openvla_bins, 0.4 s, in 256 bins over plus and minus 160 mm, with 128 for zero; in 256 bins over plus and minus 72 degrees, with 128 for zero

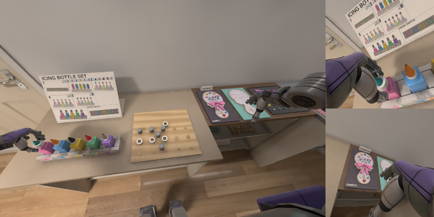R 394 10 483, 0 66 75, 34 -70 63, 96, tips 15 -12 123, 21 106 124, 4 106 125, -13 107 122. L -587 167 509, 0 67 74, 32 70 -63, 40, tips 15 -19 124, 24 -74 126, 6 -74 125, -10 -40 66. Base. Camera 1430, 0 -66 -75

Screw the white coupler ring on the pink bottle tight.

128 128 128 128 128 128 255 128 128 128 128 128 128 128 128 128 128 128 128 128 127 128 128 100 96 107 128 128 128 128 128 128 128 128 128 128 128 128 128 128 128
